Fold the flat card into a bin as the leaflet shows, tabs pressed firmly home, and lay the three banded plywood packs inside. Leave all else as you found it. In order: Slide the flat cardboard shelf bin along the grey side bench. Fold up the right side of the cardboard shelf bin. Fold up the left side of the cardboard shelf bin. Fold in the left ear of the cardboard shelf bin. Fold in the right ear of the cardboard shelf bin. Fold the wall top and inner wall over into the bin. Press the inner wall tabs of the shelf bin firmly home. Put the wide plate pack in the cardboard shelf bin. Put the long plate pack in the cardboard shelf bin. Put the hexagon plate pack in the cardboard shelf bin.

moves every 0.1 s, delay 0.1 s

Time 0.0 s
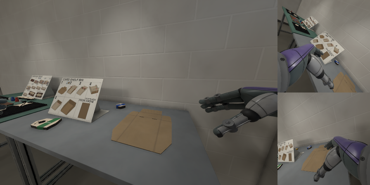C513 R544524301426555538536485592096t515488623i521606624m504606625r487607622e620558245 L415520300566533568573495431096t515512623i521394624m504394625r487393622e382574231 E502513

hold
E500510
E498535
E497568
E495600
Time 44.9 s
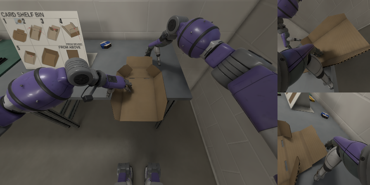C554 R522590377498599484439512578096t515488623i521605624m504607625r488607622e570544301 L474600320492598519406499465096t515512623i520394624m503394624r488393622e394561264 E500555

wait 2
Lm501499502
Li501500500
R501501501 Lm502498502
hold
Li501499500
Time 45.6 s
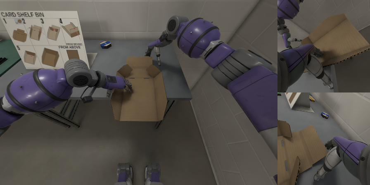C554 R522590377498599484439512578096t515488623i521605624m504607625r488607622e570544301 L474599320493598519406500465096t515512623i521394624m504395625r488393622e394561264 E500555

L499509500
hold
Lm501497501
hold
Lm501496501
hold
hold
hold
Lm501495500
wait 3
R502498490501493499500 L500510499497497504500m501495500
R503496479504486498500 L501510497497494504500
R507496472508488501500 L503510495496488504500i500499499m501495500e506505504
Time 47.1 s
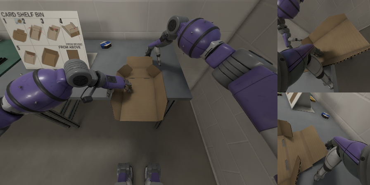C554 R522589374500599485434511574096t515488623i521606624m504607625r488607622e575545299 L474600320493598519407500463096t515512623i522394624m504394625r488393622e394562263 E500555

R509500468510493505500 L505509493496483505500
R507502468512497507500 L507509493496480506500i499498499m501495501
R502503470513500507500 L508508493495480506500
R497502472512503506500i501497501 L508508494494480507500m500498501
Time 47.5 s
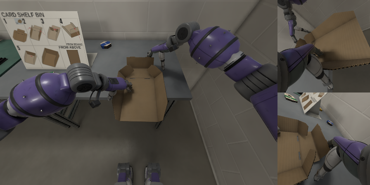C554 R524588361493600505428491569096t515488623i521608623m504607625r488607622e593551287 L477599317486598514420498440096t514513623i521396625m505391625r488393622e397565265 E500555

R493500474511505506500i500496501 L507508494494480507500t502498501
R491499475509510504500t503500500 L506508496494483507500i501496499m500499501
R491498476506515502500i500496501 L505509497494486506500t503498501
R491497476505517500500e504508492 L504509498495488506500i501496499m498502502
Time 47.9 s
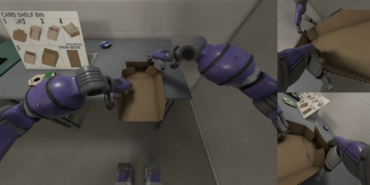C554 R522587352490598519437479574096t513488623i520606623m504607625r488607622e601556278 L479599315481598508434493425096t513513623i521395624m506389624r488393622e404570270 E500555

R492497476505516499500t504500500i501493502 L504509497495488505500t504498501m498504502
R492497476505514499500i501492503 L504509497495488505500m497505503
R492498475505513499500i501494502 L503510497495488505500t505499501m497506503
R494498476504509497500i500503500 L501510498496492504500m497506503
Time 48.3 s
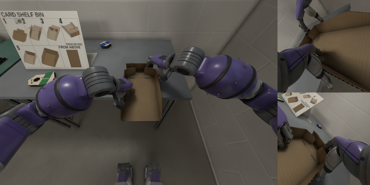C554 R519585342496596528454473585096t514488623i521599626m504607625r488607622e600560276 L481598314480598503446492417096t514512623i521393624m506389624r488393622e409572272 E500555

R496500477503505496500t504500500i500507498 Li500499500m496507503
R497502479500503494500 Lt505499501m496508503
R497504479496503493500t506500500 Lm496509503
R496506483491502491500t507501500 L498510499i500501500m496509502
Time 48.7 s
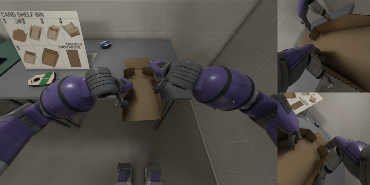C554 R519585333505595531458473587096t513488622i521603625m504607625r488607622e598562277 L482598314480598503448492415096t514513623i521393624m505390625r488393622e410573272 E500555

R497508488488499490500 Lt505498501m497510503
R500506495492493493500t509501500 L496510500495501505500m497511502
R503503500497488498500t506502501 L493510501495506505500i500501501
R505501503499487500500t505502501e516488491 L492510501496508504500i500502501m498512503
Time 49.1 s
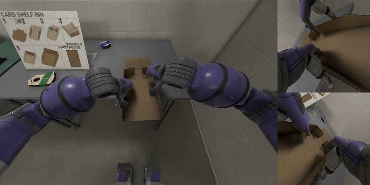C555 R519587328514597521450488586096t517490622i521602625m504607625r488607622e598560279 L482598314479598504445492417096t517512623i521393623m503391625r488393622e409572272 E500555

R505500504500489500500t503502501 L492510501497507503500i500502501
R502500504500494500500t504502501 L493510500496503503500m500512503
Rt503502500 L495510500496500503500t499499500
Rt502501500 Lm501513502
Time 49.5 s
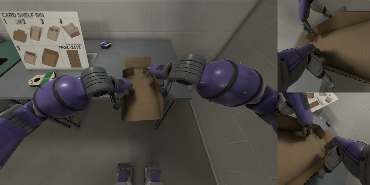C554 R521588329511597522439489579096t520490623i521602625m504607625r488607622e601557277 L480599315480598507436493423096t519512623i521393624m502391625r488393622e406570270 E500555

Lt498500500i501502501
Rt499502500 L495509499t498500500m502513502
hold
Lt499499500
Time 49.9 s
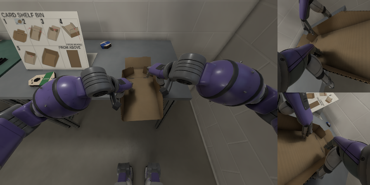C554 R521588329511597522439489579096t520491623i521602625m504607625r488607622e601557277 L480599315480598508436493423096t516512623i521394624m502393625r488393622e405570270 E500555

Rt499501501 Lm502513503
Rt498501500
hold
hold
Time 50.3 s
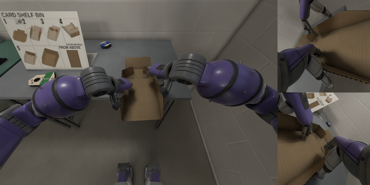C554 R521588329511597522439489579096t517491623i521602625m504607625r488607622e601557277 L480599315480598508437493423096t515512623i522394624m503393625r488393622e405570270 E500555

Lt500499500m502513502
Li499502500
Lm503512502
Lt500499500
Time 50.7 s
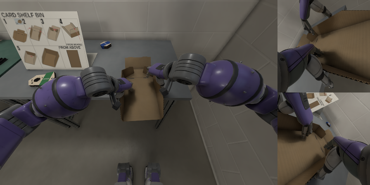C555 R521588329511597522439489579096t516492623i521602625m504607625r488607622e601557277 L480599315480598508437493423096t515511623i522395625m503394625r488393622e405570270 E500555

Lt500498500m503512503
hold
Lt501498500i500498499
Lt501498501
